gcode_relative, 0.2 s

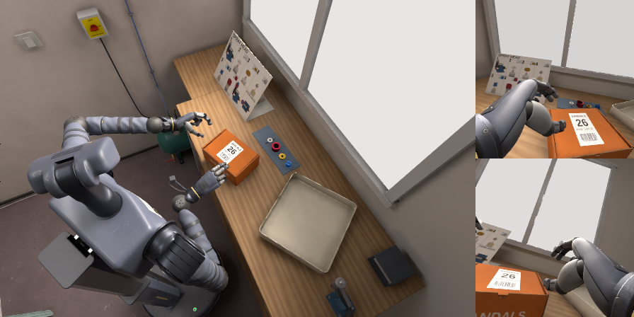R 442 -45 192, 86 -4 -50, 45 -36 81, 50, tips 15 15 125, 24 80 126, 6 79 125, -10 40 66, -22 39 59. L 557 141 214, 28 -74 -61, -93 -7 -35, 50, tips 15 -14 124, 24 -79 125, 6 -79 125, -10 -41 66, -22 -39 60. Base. Camera 61 -441 1223, 39 31 -86, 60 -80 -2

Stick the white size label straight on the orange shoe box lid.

M2
